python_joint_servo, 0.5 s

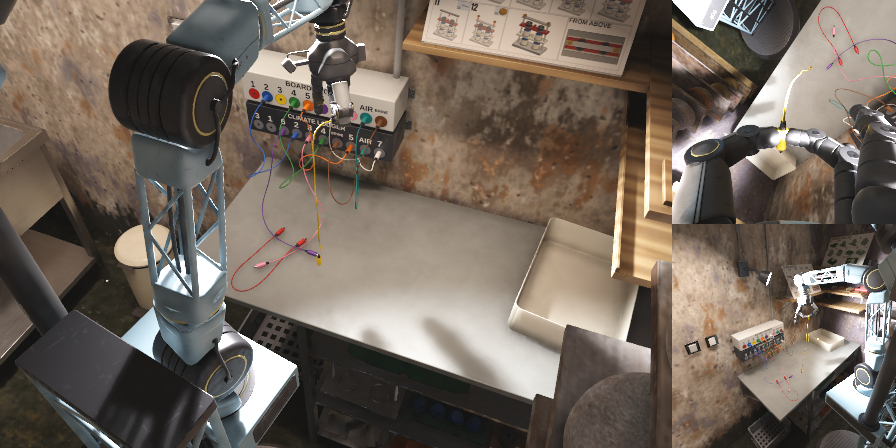R joints 12 5 21 95 -10 88 -34, 570 19 563, -10 -17 -98, 71 68 -19, 5, tips 0 -17 156, 30 95 176, 0 11 159, -30 95 176. Torso joints 595. Base. Camera -249 -486 1239, 59 37 -72, 52 -85 -2
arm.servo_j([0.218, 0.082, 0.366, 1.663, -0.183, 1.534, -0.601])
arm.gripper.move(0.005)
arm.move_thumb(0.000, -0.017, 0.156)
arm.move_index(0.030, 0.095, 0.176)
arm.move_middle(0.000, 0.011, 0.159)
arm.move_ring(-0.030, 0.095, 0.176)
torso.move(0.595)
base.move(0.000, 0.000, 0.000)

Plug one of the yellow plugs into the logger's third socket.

arm.gripper.move(0.000)
arm.move_thumb(0.000, -0.001, 0.148)
arm.move_index(0.030, 0.094, 0.176)
arm.move_middle(0.000, -0.016, 0.140)
